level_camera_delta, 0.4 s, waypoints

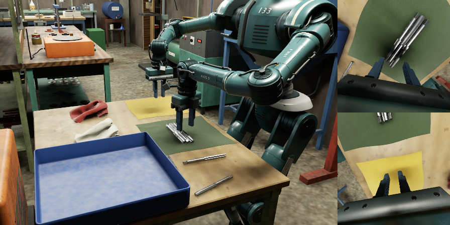R -35 427 1283, 1 100 1, -92 1 -40, 24. L 69 457 1026, -1 100 0, 72 1 70, 52. Base. Camera 518, 1 37 93, 100 -2 0

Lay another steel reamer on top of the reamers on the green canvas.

R500500500 L524499444500450500500 B500500500
